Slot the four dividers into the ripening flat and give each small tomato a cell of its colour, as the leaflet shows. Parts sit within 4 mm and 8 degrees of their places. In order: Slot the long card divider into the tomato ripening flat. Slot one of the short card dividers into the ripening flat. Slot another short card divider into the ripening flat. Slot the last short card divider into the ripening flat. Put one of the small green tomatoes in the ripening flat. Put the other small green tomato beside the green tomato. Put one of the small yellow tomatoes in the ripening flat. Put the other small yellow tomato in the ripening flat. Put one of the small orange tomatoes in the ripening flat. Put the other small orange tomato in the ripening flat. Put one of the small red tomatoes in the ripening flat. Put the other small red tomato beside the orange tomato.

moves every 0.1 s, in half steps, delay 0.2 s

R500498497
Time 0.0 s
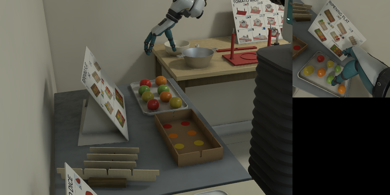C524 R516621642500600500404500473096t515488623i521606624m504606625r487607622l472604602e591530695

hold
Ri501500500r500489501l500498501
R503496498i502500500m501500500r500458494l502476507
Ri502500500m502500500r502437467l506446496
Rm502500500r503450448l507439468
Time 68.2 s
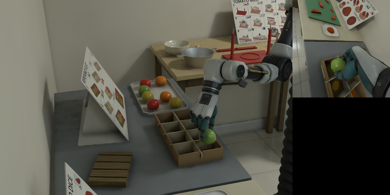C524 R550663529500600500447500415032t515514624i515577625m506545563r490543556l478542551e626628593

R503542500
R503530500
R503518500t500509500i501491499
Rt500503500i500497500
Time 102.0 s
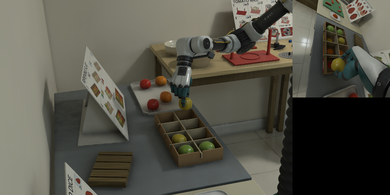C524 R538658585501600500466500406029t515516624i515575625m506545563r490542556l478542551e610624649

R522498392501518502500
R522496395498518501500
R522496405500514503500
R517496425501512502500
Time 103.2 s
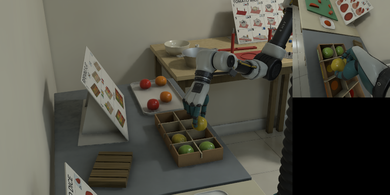C524 R546659548500600500448500415029t515516624i515575625m506545563r490542556l478542551e622632609

R504538502
R503544500
R503546500
R503542500500502500500
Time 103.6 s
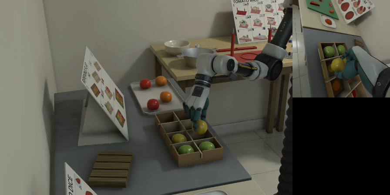C524 R546665548500600500448500415029t515516624i515575625m506545563r490542556l478542551e623633610

R503530500
R504516499t501509499i501491498r500501500
R503504500t500503500i500497500
R503500500t500499500i500501500r500499500
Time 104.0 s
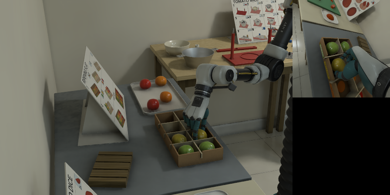C524 R546673548500600500447500415029t515516624i515575625m506545563r490542556l478542551e625634610

Rt500497500i500503500r500499500
Rt500497500i500503500
hold
Ri500502500m500500501
Rm500499505r500498503l500500503
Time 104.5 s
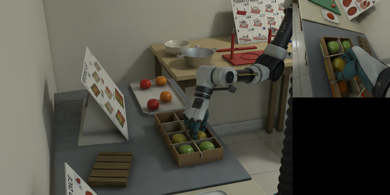C524 R546674548500600500447500415034t515513624i515579625m506545563r490542556l478542551e625634610

Rm500500506r500499506l501498505
Rm500500506r500499505l500499503
Rm500500506l501498504
Rm500499505r500500502l500499504
Rr500500502l500498503
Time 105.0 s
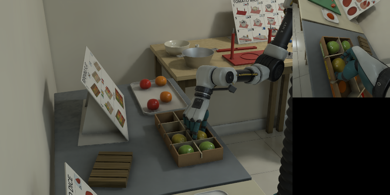C524 R546674548500600500447500415035t515512624i515580625m506544570r490540562l478541555e625634610

Rr500500502l500500502
R503494500r500500502
R503488500r500500502
R503478500
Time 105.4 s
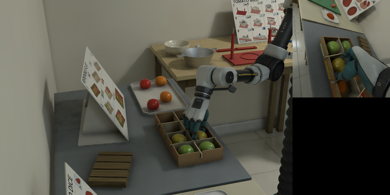C524 R546674548500600500447500415035t515512624i515580625m506543574r490540564l479539559e625634610

R502466499
R500456503
R499450513500504500500
R495456534500512500500t500493500i500508500
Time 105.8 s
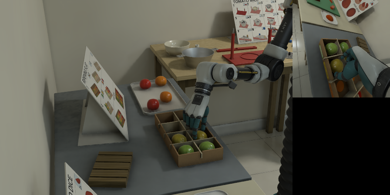C524 R546668549500600500447500415035t515512624i515580625m506543574r490540566l479539559e624634610

R488470561500522500500
R478484585500530500500
R475492601500534500500
R474498606500536500500
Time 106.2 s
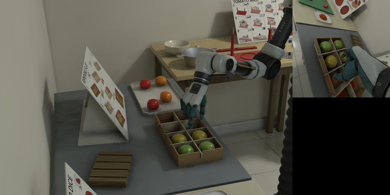C524 R543662560500600500435500424044t515506624i515588625m506543574r490540566l479539559e622634620

R474500606500538500500
R474500606500538500500
R474498606500536500500
R474498606500536500500
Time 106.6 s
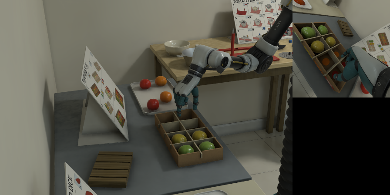C524 R536662583500600500417500444045t515506624i515588625m506543574r490540566l479539559e620633641

R474498606500538500500
R472500607500538500500
R472500607500538500500
R473500605501538502500
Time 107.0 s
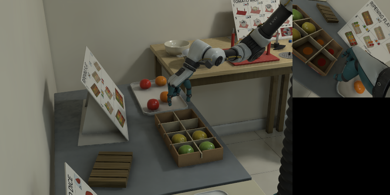C524 R530662605500600499405500468045t515506624i515588625m506543574r490540566l479539559e617624661

R474500606501538502500
R473500605502538499500
R473498599502536499500
R479498583500530500500
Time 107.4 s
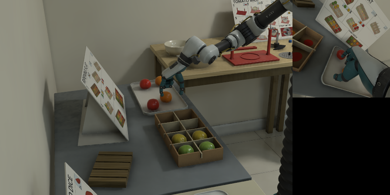C524 R524663628500600500400500495045t515506624i515588625m506543574r490540566l479539559e615612677

R487498559501520502500
R493496535501512502500
R497496512
hold
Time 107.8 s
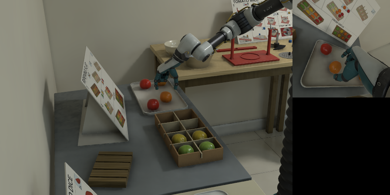C524 R520663641499600500401499511045t515506624i515588625m506543574r490540566l479539559e613603683

hold
hold
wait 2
R502508499500502500500t500504500i500497500
R503520498500502497500t500509500i500492500m500500499r500500499l500500499
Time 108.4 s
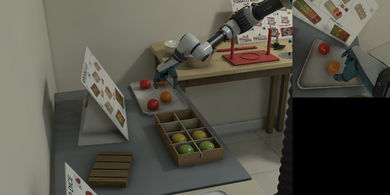C524 R520663642499600500401499511045t515506624i515588625m506543574r490540566l479539559e613603683

R503534498t500504500i500498500m500500501r500500501l500499500
R502538499t500499500i500499500
R502534499t500497500i500502500r500500501
R502522499
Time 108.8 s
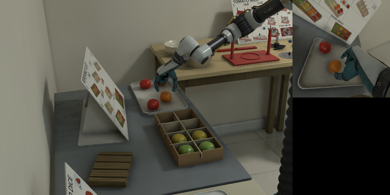C524 R520669642501600500401501512037t515511624i515584625m506543574r490540566l478539559e615610678

R502510496
hold
hold
Rt500505500i500495500
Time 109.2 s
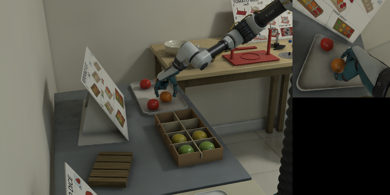C524 R520673641501600500401501512040t515509624i515585625m506543575r490540566l478539559e616613676

hold
Rt500505500i500495500
Rt500504500i500495500
Rt500503500i500495500
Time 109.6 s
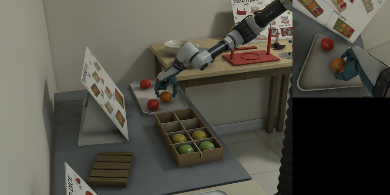C524 R520673641501600500401501512033t515513624i515580625m506543575r490540566l478539559e616613676

Rt500499500i500499500
Rt501504500i501496500m500500499r500500499l501501500
Rt501509499i501492499m500500497r500500497l501501498
Rt501512499i501489499
R502496499m500500497r500500497l501500497
Rt501512498i501488498m500500497r500500497
Rt500512498i501487498m500500497r500500497l500500498
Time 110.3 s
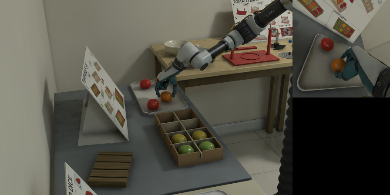C524 R520673641501600500401501512030t515515624i515577625m506543572r490540564l479540557e616613676

Rm500500497r500500497l500500498
Rm500500497r500500497l500500498
R502496499
Rm500500497r500501497l500501498
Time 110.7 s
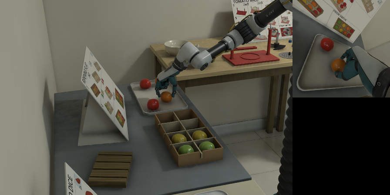C524 R520673641501600500401501512028t515516624i515576625m506543567r491540559l479539554e616613676

R502492499
R502484499
R502472499m500501498r499501499l500501499
R502460499
R500446497
